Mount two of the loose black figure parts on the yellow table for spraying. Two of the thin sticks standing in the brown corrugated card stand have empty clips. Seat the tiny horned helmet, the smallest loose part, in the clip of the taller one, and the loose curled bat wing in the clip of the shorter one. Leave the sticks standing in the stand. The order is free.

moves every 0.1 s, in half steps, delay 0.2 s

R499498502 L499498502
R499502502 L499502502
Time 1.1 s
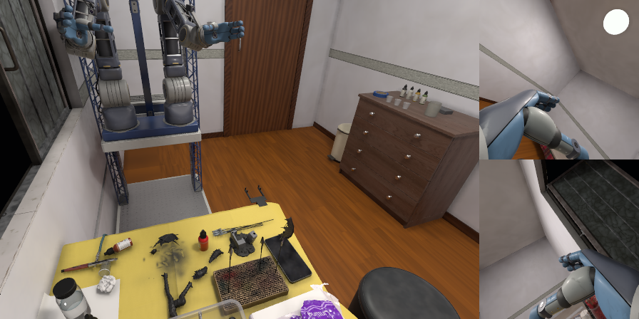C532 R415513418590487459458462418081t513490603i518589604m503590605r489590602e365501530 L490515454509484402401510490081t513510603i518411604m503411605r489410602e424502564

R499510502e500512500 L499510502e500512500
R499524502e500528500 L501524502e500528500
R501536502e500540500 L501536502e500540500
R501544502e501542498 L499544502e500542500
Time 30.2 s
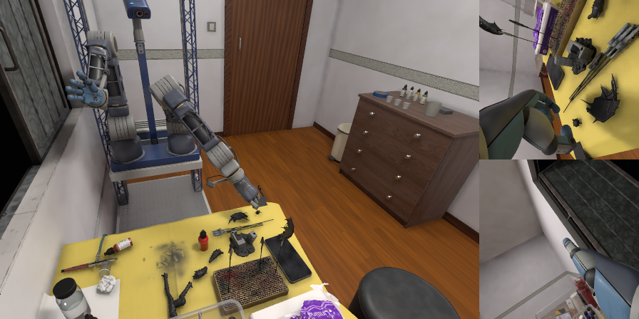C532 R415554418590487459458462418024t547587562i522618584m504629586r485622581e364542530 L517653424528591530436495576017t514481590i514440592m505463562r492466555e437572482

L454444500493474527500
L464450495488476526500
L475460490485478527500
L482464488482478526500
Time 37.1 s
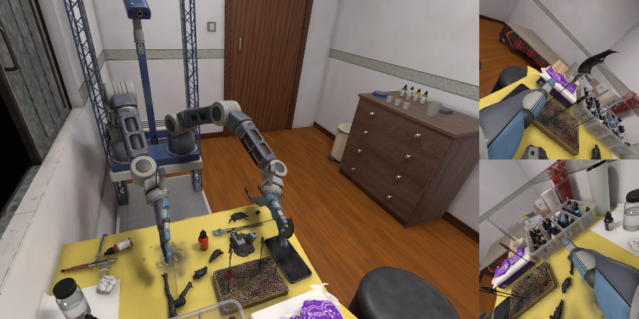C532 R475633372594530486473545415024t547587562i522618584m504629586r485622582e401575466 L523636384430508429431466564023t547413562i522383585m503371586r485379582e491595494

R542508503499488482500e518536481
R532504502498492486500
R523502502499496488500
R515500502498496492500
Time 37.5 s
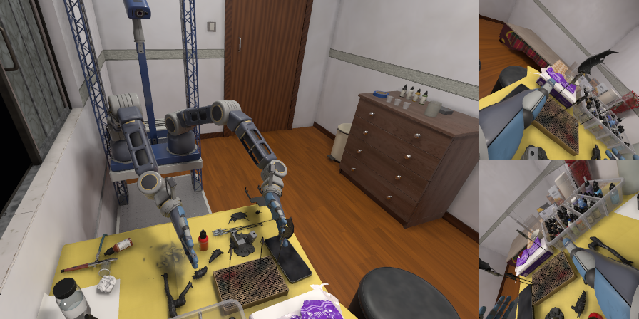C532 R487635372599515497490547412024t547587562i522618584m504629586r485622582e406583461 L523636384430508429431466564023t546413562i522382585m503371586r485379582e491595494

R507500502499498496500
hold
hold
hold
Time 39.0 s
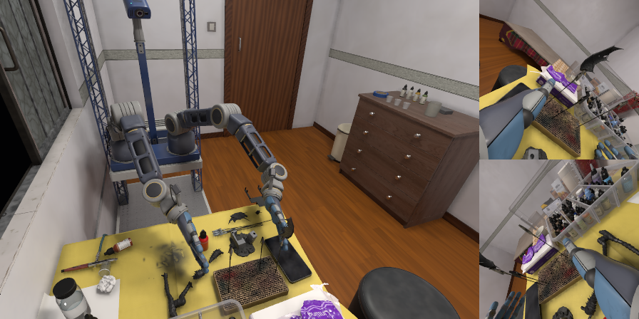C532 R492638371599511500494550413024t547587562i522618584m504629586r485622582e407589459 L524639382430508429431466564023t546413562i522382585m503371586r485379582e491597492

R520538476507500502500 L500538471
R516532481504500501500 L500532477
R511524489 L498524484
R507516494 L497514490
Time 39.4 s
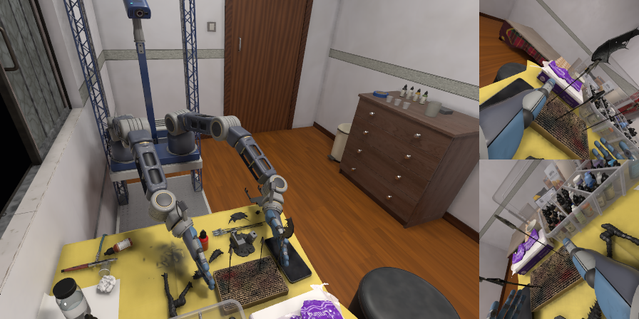C532 R497647364599514501493556417024t547587562i522618584m504629586r485622582e414605455 L524649374431508429431465563023t546413562i523382585m503371586r485379582e491611486

R505508497 L496508493
R504502499 L497504497i500501500
R502502501 L498502499i500498497
hold
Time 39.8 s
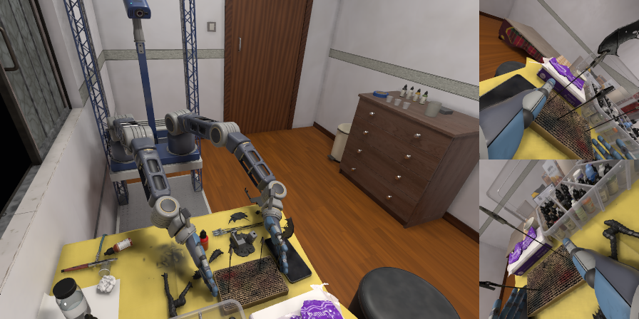C532 R498650363599514501493556417024t547587562i522618584m504629586r485622582e415609454 L524651372431508428431465563024t546413562i523382585m503371586r485379582e491614485

Li500496495
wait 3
Li500501500
L496496501i500498497
hold
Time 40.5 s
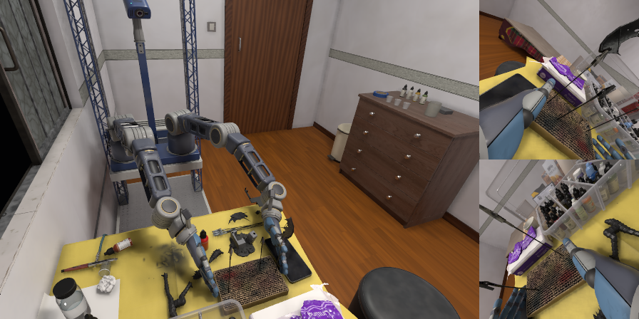C532 R499650363599514501493556417024t547587562i522618584m504629586r485622582e415610454 L524652372431508428431465563024t546413562i522382584m503371586r485379582e491615484

hold
hold
R501498502 L496498501
R503498503 L494498502
R503498505 L494498500
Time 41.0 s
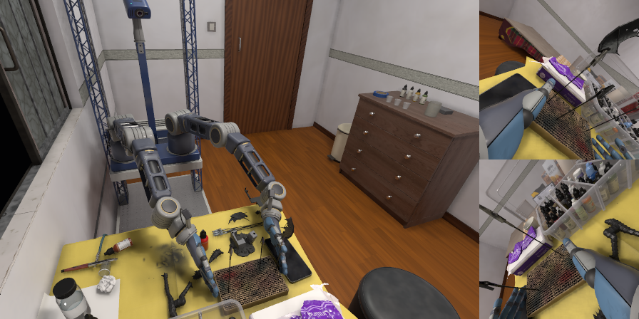C532 R499650363599514501493556417024t547587562i522618584m504629586r485622582e415610454 L523652372431508428431465563023t546413562i522382585m503371586r485379582e491615484

R503498505 L494498500
R505498505 L492498500
R505498503 L492496500r500499500
R503498503500500500500r500499501 L494496500
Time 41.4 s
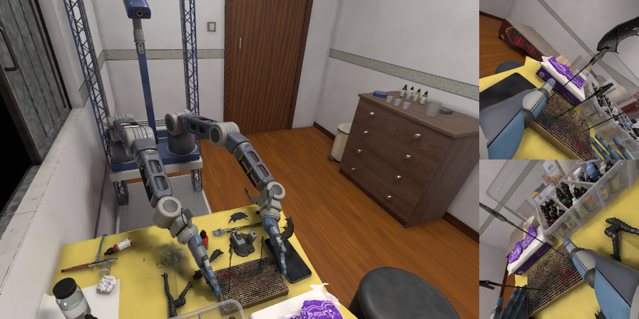C532 R500650363599514501493556417024t547587562i522618584m504629585r485622581e416610454 L522652372431508428431465563023t546413562i522382585m503371586r485378581e491614484

Lr500501502
Rm499499502 Lr500503504
Rr500498502 Lr500504504
Li500501500r500504504
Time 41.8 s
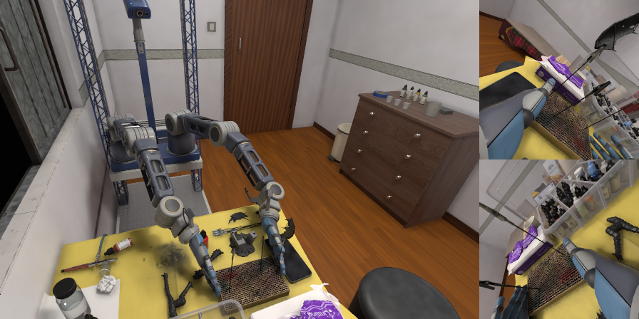C532 R500650363599514500492555417024t547587562i522618584m504630585r485623581e416610454 L522652372431508428430466563024t546413562i522382585m503371586r485375578e490613484

Rm499497503 Li501498497
Rm500496504 Lr499504504
Lr499503503
Rm500499501r500498502 Li500497496
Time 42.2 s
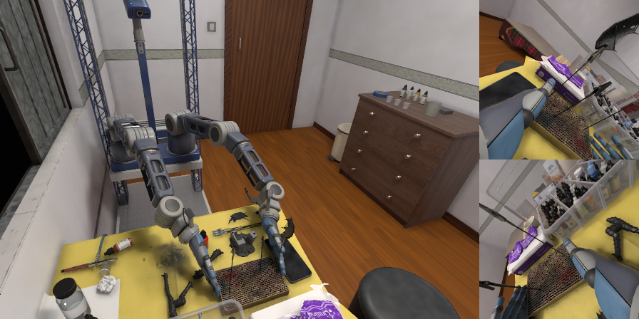C532 R500651363599515500492555417024t547587562i522619584m504630585r485622581e416610454 L522652372431508428430466563023t546413562i522383586m503371586r485377579e490613484

Rr500498503 Lr500505506
hold
R503496503 L494498500
R503498505m499498502r500498502 Lr500504505
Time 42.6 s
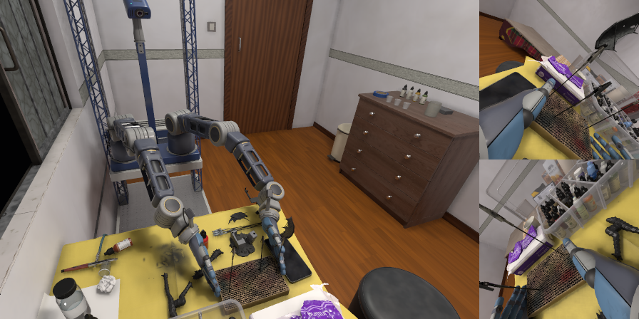C532 R500651363599515500492555417024t547587562i522619584m504629585r485622581e416610454 L522652372431508428430466563023t546413562i522382585m503371586r485377579e490613484

R506498507r500499501 L491496498r500504505
R505496505 Lr500505506
R505494505r499497503 L491494498r500506507
R503492505m500497504 L492490500
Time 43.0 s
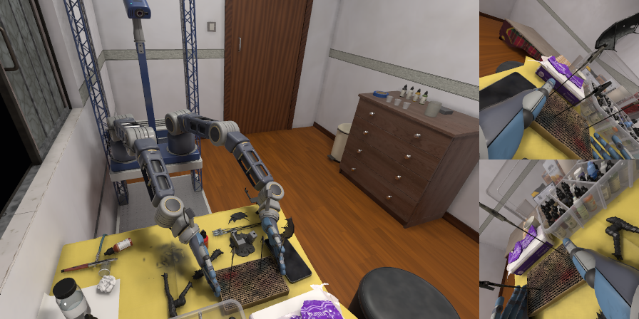C532 R501651363599515500492555417025t547587562i522619584m504630584r485623581e416610455 L522652372431509428430466563023t546413562i522382585m503371586r485376579e490613484

R503486505m500496504r500496504 L492486500
R503482503m500496505r500496505 L494484500r500507508
R503484505m500496505 L494486500
R503486505m501496505r500496505 L494486500r500508508
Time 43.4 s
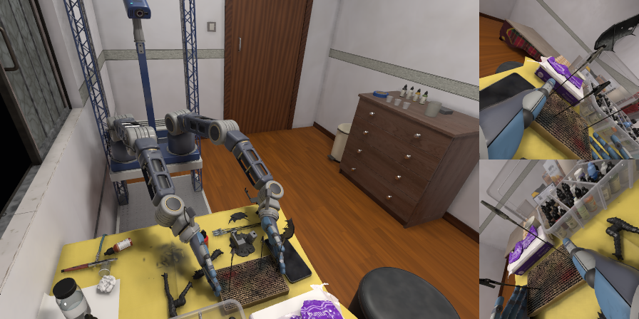C532 R501650363599515500491555417025t547587562i522619584m503630584r485623580e417610455 L521650372431509428430466562023t546413562i522382585m503371586r485376579e490612485

R505488505 L492490500r501508508
Rr501496504 Lr501508509
Rm501495504 Li500501500r501508509
Rr501496504 Li500498497
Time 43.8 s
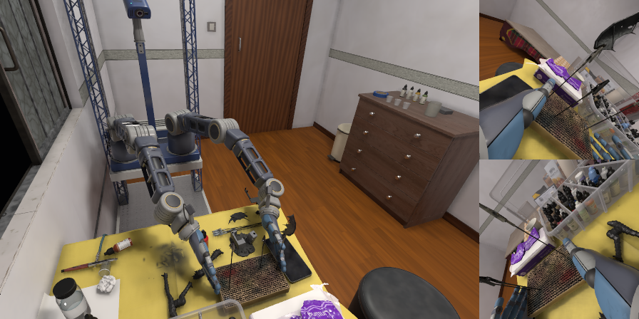C532 R500647363599515499491555417025t547587562i522619584m503630585r485623581e417609455 L522648372432509428430466562024t546413562i522382584m503371586r485377580e490611485

Rr500496505
Ri500501499m500495505 Lr501509510
Rr500495505 Lr501510510
Ri500502498m500496504
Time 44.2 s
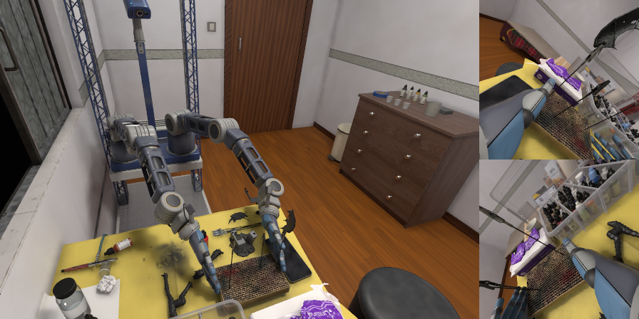C532 R501647363599515499491555417024t547587562i522619583m504629585r485622581e417609455 L522648372432509428430466562023t546413562i522383585m503371586r485377580e490610485

Rm500496505
hold
Rr500495505 Lr500509508
Rm499495505r500495506
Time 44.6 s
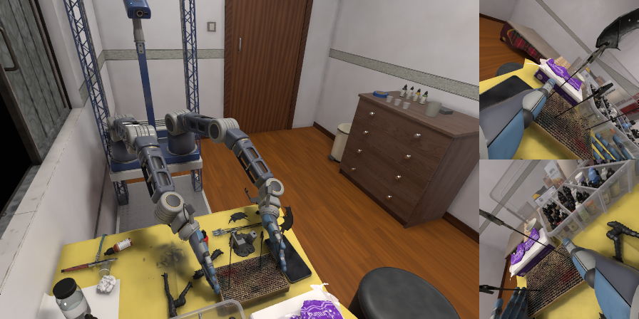C532 R500647363599515499491555417025t547587562i522620582m504629585r485622581e417608455 L522648372432509427429466562023t546413562i522382585m503371586r486378582e490610485

Rm499496505
hold
Rm500496505 Lr500509509
Lr500510509
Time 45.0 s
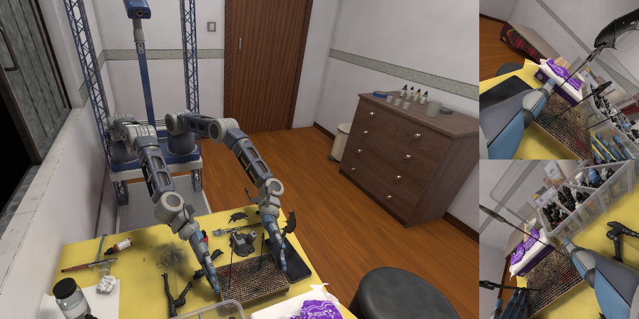C532 R500647363599516499491555417025t547587562i522621582m503629585r485622582e417608455 L522648372432509427429466562023t546413562i522382585m503371586r486378582e490610485

hold
Rm500496504 Li500501500
Rr500495505 Li500498497r500510510
hold
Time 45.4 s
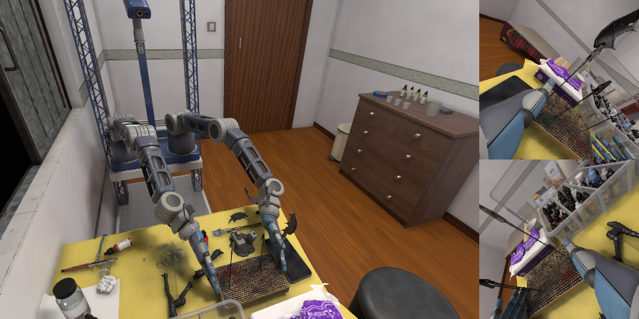C532 R500647363599516499491555417025t547587562i522621582m503629585r485622582e417608455 L522648372432509427429466562024t546413562i522382584m503371586r485379582e490610485

Li501496495
Rr501495505 Lr500509509
hold
Rm501496505
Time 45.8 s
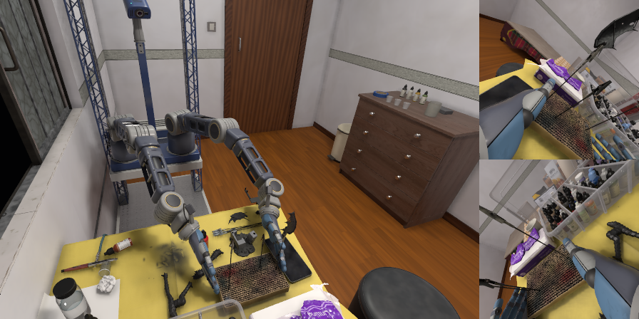C532 R500647363599516499491555417025t547587562i522621582m503629585r485622581e417608455 L522648372432509427429466562023t546413562i522382585m503371586r485379582e490610485

Li500501500r500509509
Rr500495506 Li500498497
Rm500496504
Rm500497504r500494506
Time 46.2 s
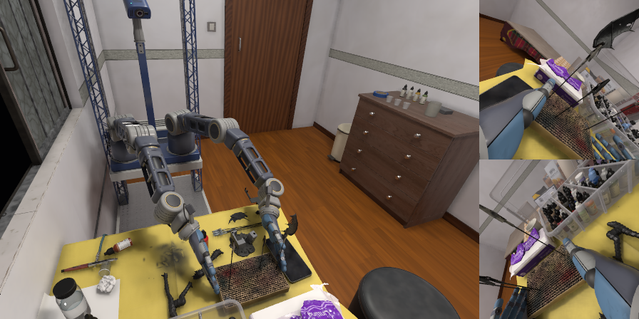C532 R500647363599516499491555417025t547587562i522621582m504629585r486622581e417608455 L522648372432509427429466562023t546413562i522382585m503371586r485378582e490610485

Rr500495506
Rm500496504r500495505
Rm500495505r500494506
Rm500496504r500495505 Lr501509509
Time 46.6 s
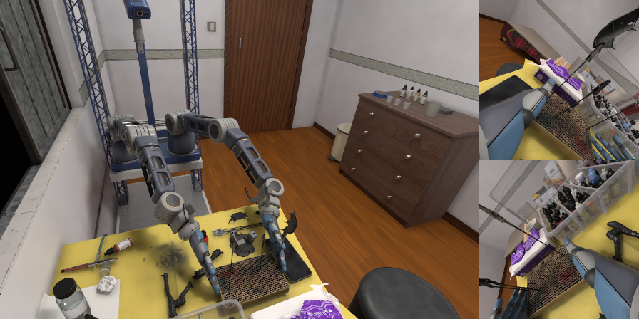C532 R500647363599516499491555417025t547587562i522621582m504630585r486622581e417608455 L522648372432509427429466562023t546413562i522382585m503371586r485378582e490610485

Rm500496504r500494505
Rm500496504r500494505
hold
Rr500493507
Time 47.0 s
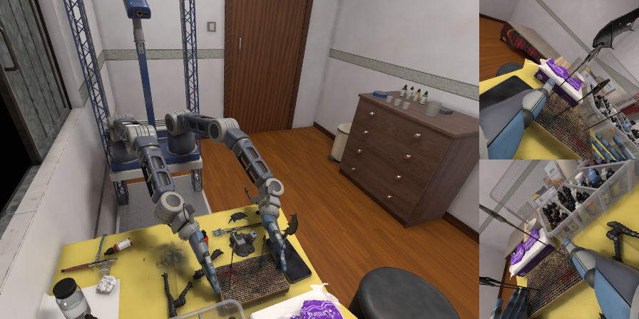C532 R500647363599516499491555417025t547587562i522621582m504629585r485622582e417608455 L522648372432509427429466562023t546413562i522382585m503371586r485378582e490610485

Rm500496504r499494506
hold
Rr500494506
Rm500496504 Li500501500
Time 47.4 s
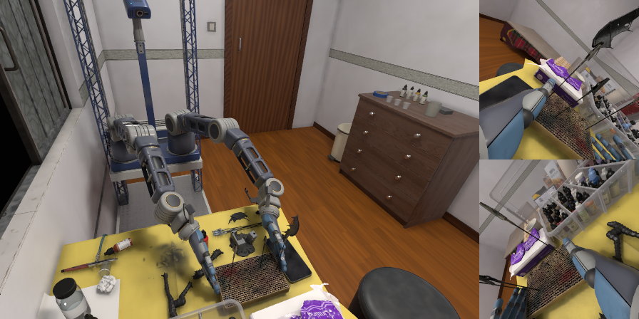C532 R500647363599516499491555417025t547587562i522621582m504628586r485621582e417608455 L522648372432509427429466562024t546413562i522382585m503371586r485378582e490610485

Li500498497
hold
Rm500496505
R506496509 L491494496
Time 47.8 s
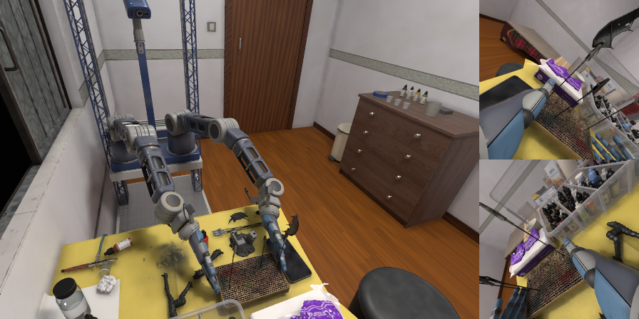C532 R500647363599516499491555417025t547587562i522621582m503628586r485621582e417608455 L522648372432509427429466562023t546413562i522383586m503371586r485378582e490610485

R506486509m500496504r500495507 L489484497
R506472507m501496504 L489472499
R508458506r500495506 L489458499
R508446506r501493508 L489448499r500510509
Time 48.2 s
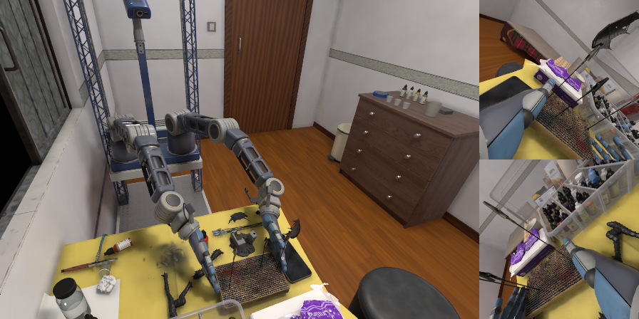C532 R500646363599516499490555417025t547587562i522621582m503629586r485621582e417608455 L522647372432509427429466562023t546413562i522382585m503371586r485378582e490610485

R506430509m500497503r500496504 L489432499
R503422512 L485422500
R489426520 L470428512
R472442533r500495505 L453444527r500510509
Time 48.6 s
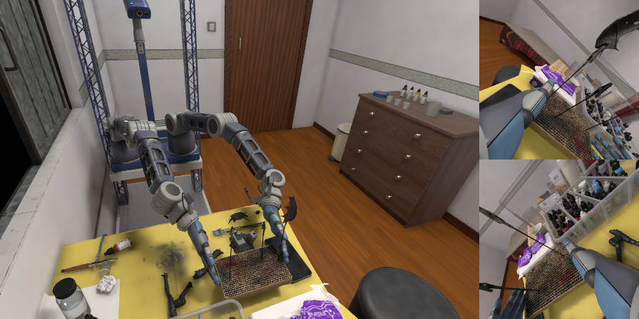C532 R500636363599516499491555417025t547587562i522621582m504628587r485621583e417604457 L522637372432509427429466562023t546413562i522382585m503371586r485378582e488604486

R456462545r500495505 L440464539
R446484554e454414529 L431484544r501510509
R443494557r500496504 L426494547i500501500r501510509
R443496557 L424496549i500498497e477440537
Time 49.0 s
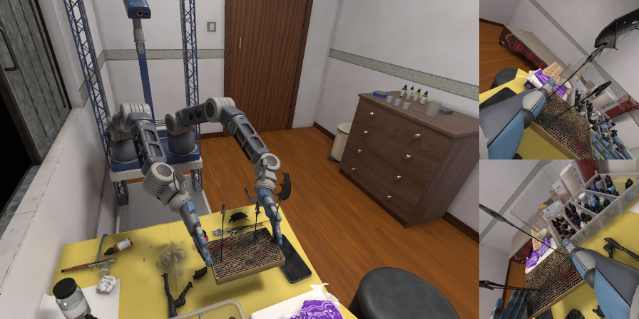C532 R493625368599515499491555417025t547587562i522621582m504629585r485622582e412587462 L515626377432509427429466562024t546413562i522382585m503371586r485379583e485588492

R445496558 L424496549r500510509
R445498556m500496505r501495505 L426498547
R443496557 L426498547
R443496557 L426496549
